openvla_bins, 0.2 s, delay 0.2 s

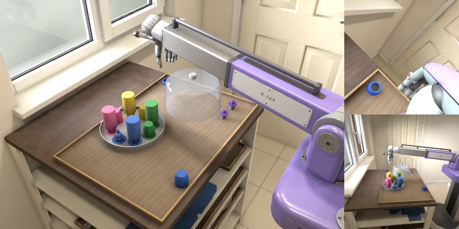R -36 -236 1446, 1 83 56, 47 -50 73, 50, tips 15 15 122, 21 80 123, 4 80 123, -12 80 120, -27 82 106. Base. Camera 856, -3 -79 -61

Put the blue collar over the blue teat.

129 140 160 131 113 113 136 128 128 128 128 128 128 128 128 128 128 128 128 128 128 128 128 128 128
